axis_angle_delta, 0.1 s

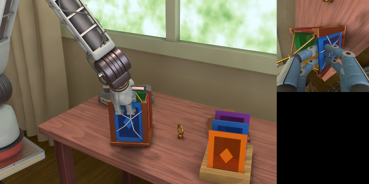R 656 -257 158, 50 36 -79, -63 -47 -62, 7, tips 18 -13 147, 18 11 147, -18 11 147, -18 -12 147. Base. Camera -28 -1025 658, 63 66 -40, 71 -70 -4

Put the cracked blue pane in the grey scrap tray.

position: 0.0 0.0 0.0; rotation: 0.73 -0.47 -0.50 0.1; gripper: 0.0; thumb: 0.0 0.9 -0.4; index: 0.0 -1.2 -0.5; middle: 0.0 -1.1 -0.4; ring: 0.0 1.2 -0.4
base: 0.0 0.0 0.0
